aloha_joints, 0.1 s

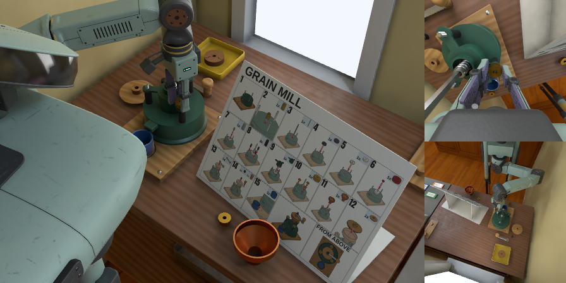R joints -63 103 73 116 71 100 159, 637 19 146, 0 0 -100, -59 -81 0, 26. Torso joints 612. Base. Camera -173 -460 1004, 61 30 -73, 44 -90 -1
[-1.096, 1.792, 1.268, 2.019, 1.233, 1.741, 2.781, 0.22, 0.612, 0.000, 0.000, 0.000]

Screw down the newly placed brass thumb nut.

[-1.109, 1.830, 1.290, 2.021, 1.210, 1.702, 2.468, 0.30, 0.612, 0.000, 0.000, 0.000]
